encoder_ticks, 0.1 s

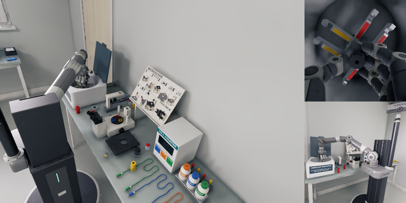R joints 60 57 44 57 -64 93 -173, 604 -457 938, 0 0 -100, -52 85 0, 31, tips 0 -25 176, 30 20 178, 0 29 179, -30 19 178. Torso joints 699. Base. Camera -955 36 1844, 62 -55 -56, -60 -79 12
2727,2701,2544,2696,1317,3103,85,31,0,-25,176,30,20,178,0,29,179,-30,19,178,699,0,0,2048

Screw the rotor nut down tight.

2727,2702,2544,2697,1317,3102,85,14,0,-8,168,30,17,175,0,13,174,-30,15,174,699,0,0,2048
